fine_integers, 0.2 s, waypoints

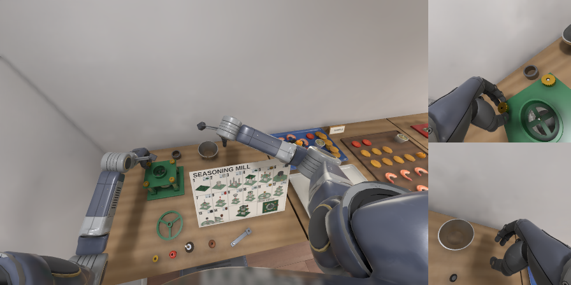R 524 -139 223, 0 0 -100, 93 -36 0, 32, tips 15 23 124, 24 70 125, 6 70 126, -10 40 66, -21 39 59. L 512 252 140, 0 0 -100, -100 -1 0, 20, tips 15 -27 124, 24 -62 126, 6 -62 126, -10 -40 66, -21 -39 60. Base. Camera 108 -13 761, 61 -10 -79, -17 -99 0
52384,-13907,22288,-25927,-17687,-30,3171,1487,2340,12429,2351,7034,12510,625,6989,12557,-978,4040,6627,-2148,3902,5950,51177,25185,13953,-22337,22077,52,2032,1509,-2705,12442,2375,-6249,12640,603,-6225,12627,-961,-4027,6578,-2098,-3875,5975,0,0,0

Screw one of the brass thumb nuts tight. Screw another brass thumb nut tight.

52389,-13906,22264,-25926,-17683,-14,3146,1499,2323,12434,2400,7084,12543,627,6983,12560,-981,4041,6580,-2120,3915,5904,51092,25119,13884,-20692,23731,-18,410,1609,-3705,12242,2275,-5749,12440,603,-5925,12426,-966,-4078,6525,-2098,-3875,5875,12,-5,-4
